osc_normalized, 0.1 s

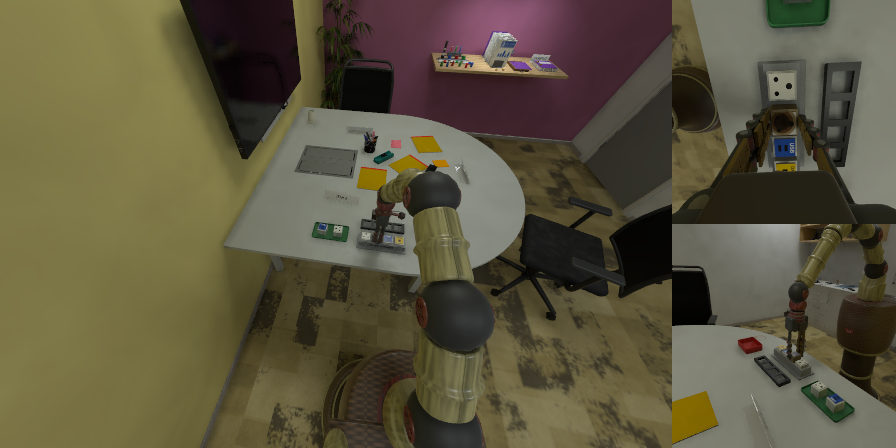R 711 52 79, 0 0 -100, 100 -8 0, 44. Camera 60 200 984, 61 6 -79, 9 -100 0

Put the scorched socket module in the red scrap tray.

[-0.004, -0.001, 0.064, 0.000, 0.000, 0.000, 0.51]
